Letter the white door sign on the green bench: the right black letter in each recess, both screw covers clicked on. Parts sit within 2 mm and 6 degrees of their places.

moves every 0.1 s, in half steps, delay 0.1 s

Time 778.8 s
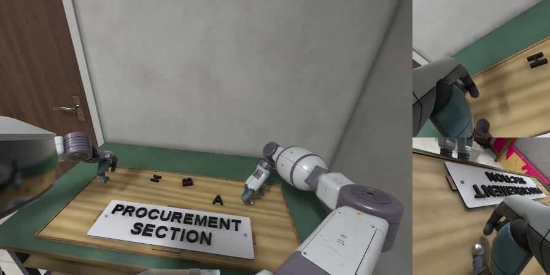C527 R563665415499600500416500445028t524524633i525591634m509554593e598585327 L396641422500600500502500400028t524476633i525409635m509446592e301577329

R500502500t500504500i500497501
R502504499t499507500i500493501
R502508499t500510500i501491501
R502510501t500500499i500499500
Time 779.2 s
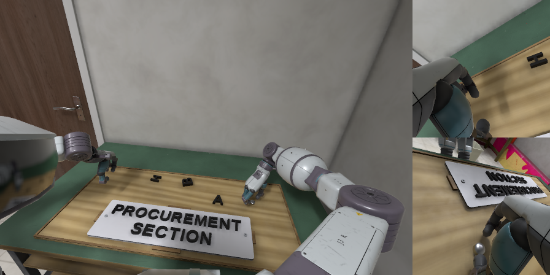C527 R564666414500600500416500445018t524531633i525585636m509554593e598585327 L396641422500600500502500400028t524476633i525409635m509446592e301577329

R500512500t500501499i500499499m500500498
R500510500t500498500i500497500m499500500
Rt500502501
Rt500504500m500500501
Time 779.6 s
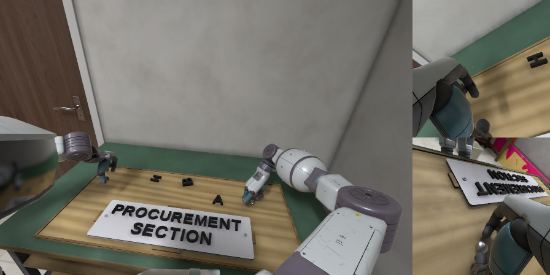C527 R564668415500600500416500445017t524531633i526582636m508554593e597586327 L396641422500600500502500400028t524476633i525409635m509446592e301577329

Ri500498500
Rt500501500
Rt500500499i500497499m500500499
Rt500501500i501496500m500501500
Rt500504500i501495500m500500501
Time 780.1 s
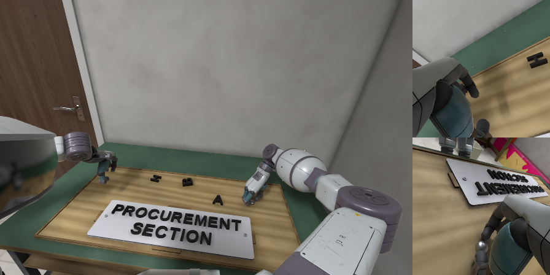C527 R564668415500600500416500445012t524534633i526579635m508554592e598586327 L396641422500600500502500400028t524476633i525409635m509446592e301577329

Ri501495500m500500501
Rt500504500i500495500
Rt500503500i500495500
Rt500500499i500498499m500500499
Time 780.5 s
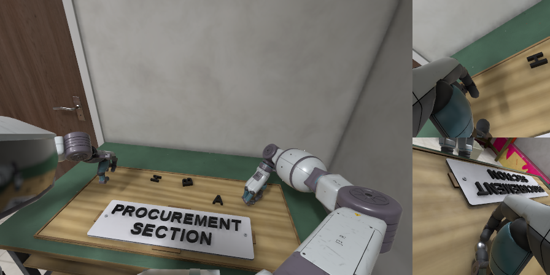C527 R564668415500600500416500445007t524537633i527575636m508554593e598586327 L396641422500600500502500400028t524476633i525409635m509446592e301577329

R500502500t500503498i501496497m500500497
Rt501507496i502493495m500499496
Rm500500496
Rt501509497i501491497m500500496
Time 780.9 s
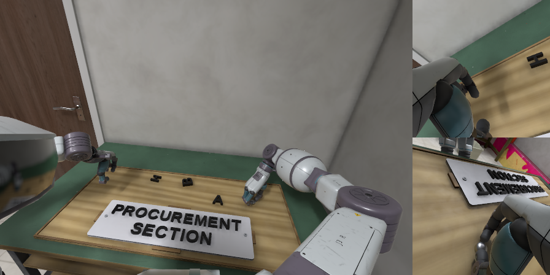C527 R564668415500600500416500445007t524537633i527574635m509554591e598586327 L396641422500600500502500400028t524476633i525409635m509446592e301577329

Rm500500496
Ri501491496m500500496
Rm500500496
R500494500
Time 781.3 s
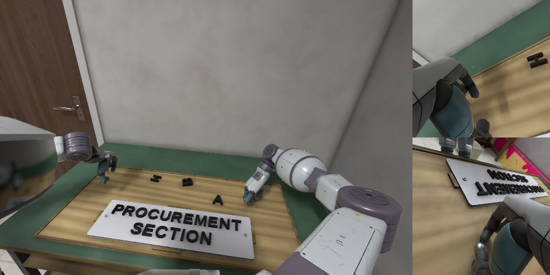C527 R564667414500600501416500445007t524537633i527573636m509554585e598586327 L396641422500600500502500400028t524476633i525409635m509446592e301577329

R500480500t501510496m500500496
R496470491500498500500
R490466476500494500500
R482468455500490500500m500501498e524478469
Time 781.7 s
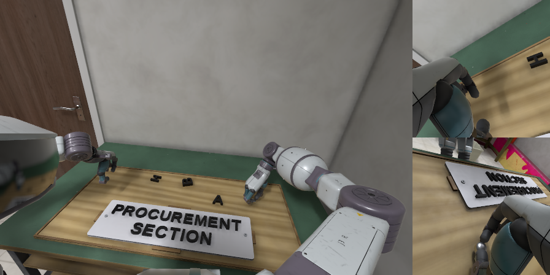C527 R563663413500600500417500444007t524537633i527573636m509554580e599584325 L396641422500600499502499400028t524476633i525409635m509446592e301577329

R470468431500484500500e532476455
R466478411498480499500e535484446
R463488404498478499500e533492445
R462496403498478501500e530494446
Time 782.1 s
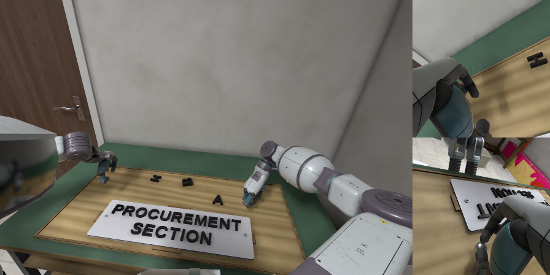C527 R557658398501600501424501435007t524537633i527573636m509555579e606580314 L396641422500600499502499400028t524476633i525409635m509446592e301577329

R461504405498478501500e524498453
R462506410498480501500e521498456
R466508417498482501500e518498461
R472512431498486501500e512502472
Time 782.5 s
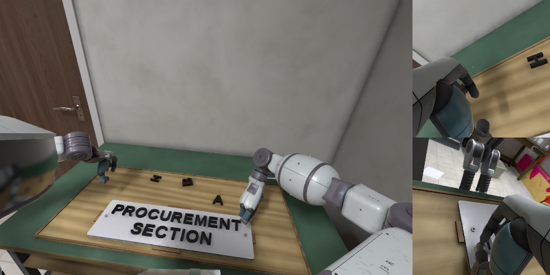C527 R549658379501600501435501424007t524537633i527573636m509555579e611580305 L396641422500600500502500400028t524476633i525409635m509446592e301577329

R482512455498490501500
R490516476498494501500
R496520491
R501516498
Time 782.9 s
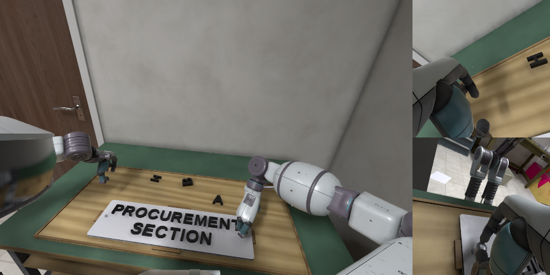C527 R546661370500600500440500420007t524537633i527573636m509555579e612581302 L396641422500600500502500400028t524476633i525409635m509446592e301577329

R500508500500500500500
hold
hold
hold
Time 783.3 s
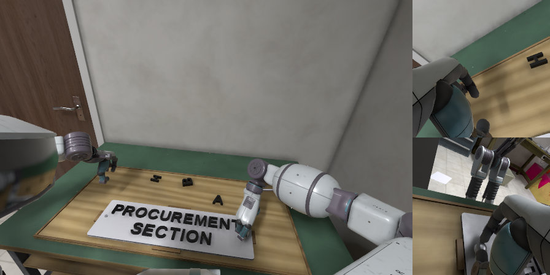C527 R546663370500600500440500420007t524537633i527573636m509555579e612581303 L396641422500600500502500400028t524476633i525409635m509446592e301577329

R501502502
R501504502
R502506501
R500508500
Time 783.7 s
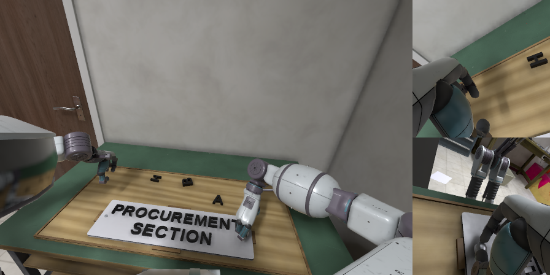C527 R546663370500600500440500420007t524537633i527573636m509555579e612581303 L396641422500600500502500400028t524476633i525409635m509446592e301577329

R500512500
R500512500
R500508500
hold
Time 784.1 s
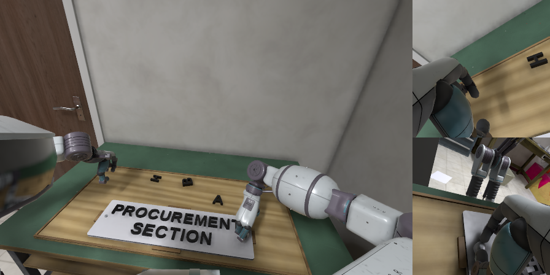C527 R546665370500600500440500420007t524537633i527573635m509555579e612582303 L396641422500600500502500400028t524476633i525409635m509446592e301577329

hold
R500508500
R500512500
R500514500
R502516501
R504518499
